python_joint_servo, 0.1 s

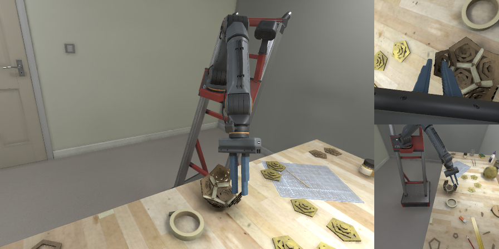R joints -43 47 83 14 22 27, 600 571 79, 29 39 -87, 13 -92 -37, 22. Torso joints 724. Camera 1121 815 521, -66 -64 -39, -72 69 8
arm.servo_j([-0.745, 0.829, 1.442, 0.247, 0.382, 0.463])
arm.gripper.move(0.022)
torso.move(0.724)

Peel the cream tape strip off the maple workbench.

arm.servo_j([-0.746, 0.811, 1.452, 0.241, 0.390, 0.470])
